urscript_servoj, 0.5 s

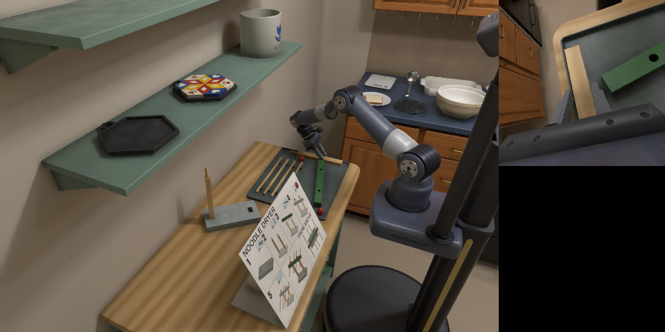R joints 27 75 47 -16 93 -23, 469 -282 882, -62 1 -78, 1 100 0, 33. Torso joints 582. Base. Camera 142 1182 1865, 37 -73 -58, -90 -44 -2
servoj([0.4787, 1.3098, 0.8121, -0.2832, 1.6300, -0.4019])
rq_move(178)
set_torso([0.582])
set_base([0.000, 0.000, 0.0000])

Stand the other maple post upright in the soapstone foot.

servoj([0.4644, 1.2972, 0.8419, -0.2745, 1.6157, -0.3858])
rq_move(180)
set_base([0.000, 0.000, 0.0001])
